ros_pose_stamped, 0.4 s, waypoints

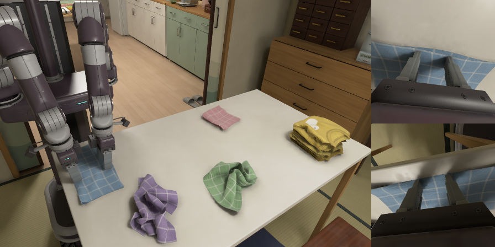R 432 -44 795, 0 9 -100, -100 -2 0, 48. L 424 62 796, 1 -9 -100, 100 3 1, 51. Base. Camera 1137 -78 1420, -69 47 -56, 54 84 4
right_pose: {position: {x: 0.4320, y: -0.0435, z: 0.7945}, orientation: {x: -0.714, y: 0.699, z: 0.032, w: 0.030}}
right_gripper: {position: 0.0483}
left_pose: {position: {x: 0.4241, y: 0.0618, z: 0.7957}, orientation: {x: 0.697, y: 0.716, z: -0.028, w: 0.035}}
left_gripper: {position: 0.0510}
base: {forward: 0.0000, left: 0.0000, turn_left: 0.000}

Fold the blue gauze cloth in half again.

right_pose: {position: {x: 0.4321, y: -0.0438, z: 0.7929}, orientation: {x: -0.713, y: 0.699, z: 0.033, w: 0.029}}
left_pose: {position: {x: 0.4246, y: 0.0621, z: 0.7942}, orientation: {x: 0.697, y: 0.716, z: -0.026, w: 0.035}}
left_gripper: {position: 0.0480}
